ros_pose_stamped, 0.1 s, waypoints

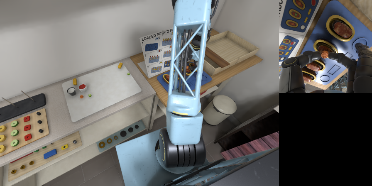R 559 -417 67, 0 0 -100, -78 -63 0, 19, tips 0 -25 157, 30 100 174, 0 18 160, -30 99 174. Camera 8 178 761, 54 -20 -82, -35 -94 0
pose: {position: {x: 0.5591, y: -0.4173, z: 0.0665}, orientation: {x: -0.901, y: 0.433, z: -0.002, w: 0.001}}
gripper: {position: 0.0194}
thumb: {thumb_x: 0.0000, thumb_y: -0.0246, thumb_z: 0.1574}
index: {index_x: 0.0303, index_y: 0.1000, index_z: 0.1738}
middle: {middle_x: 0.0000, middle_y: 0.0182, middle_z: 0.1596}
ring: {ring_x: -0.0303, ring_y: 0.0991, ring_z: 0.1739}

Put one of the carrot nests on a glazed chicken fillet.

pose: {position: {x: 0.5592, y: -0.4174, z: 0.0624}, orientation: {x: -0.903, y: 0.430, z: -0.005, w: 0.000}}
gripper: {position: 0.0052}
thumb: {thumb_x: 0.0000, thumb_y: -0.0236, thumb_z: 0.1574}
index: {index_x: 0.0303, index_y: 0.1003, index_z: 0.1737}
middle: {middle_x: 0.0000, middle_y: 0.0172, middle_z: 0.1596}
ring: {ring_x: -0.0303, ring_y: 0.1000, ring_z: 0.1740}
